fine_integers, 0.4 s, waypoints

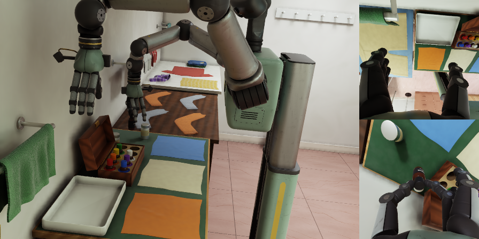R 538 -245 168, 1 1 -100, -62 78 0, 17, tips 0 -18 145, 23 78 145, 0 17 147, -23 80 144. L 522 423 424, 0 0 -100, 0 -100 0, 126, tips 0 76 145, 23 -74 147, 0 -74 147, -23 -74 147. Base. Camera 208 1389 733, 6 -94 -33, -99 -9 8
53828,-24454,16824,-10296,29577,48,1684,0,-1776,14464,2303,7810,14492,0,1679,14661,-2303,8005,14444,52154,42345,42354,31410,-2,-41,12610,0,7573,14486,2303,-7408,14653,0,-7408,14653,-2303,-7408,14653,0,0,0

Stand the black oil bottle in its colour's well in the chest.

50292,-8937,16844,-11803,29052,157,191,0,-451,14009,2303,7819,14484,0,-416,13764,-2303,7968,14462,52152,42458,42327,31406,2,-22,12610,0,7573,14486,2303,-7408,14653,0,-7408,14653,-2303,-7408,14653,-4,-4,2
